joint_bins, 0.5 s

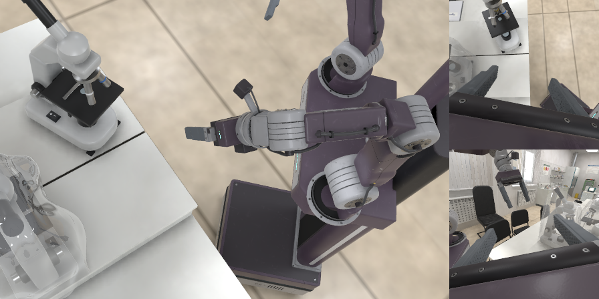R joints 36 18 99 71 111 40, 388 -141 479, 14 98 -11, 95 -10 31, 110. L joints 21 -5 94 30 76 96, 410 186 441, 41 -36 -84, -83 -53 -18, 97. Torso joints 765. Camera 474 710 1392, -9 -45 -89, -97 -15 17

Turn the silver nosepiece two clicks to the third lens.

128 128 128 128 128 128 255 129 189 133 215 88 84 186 128
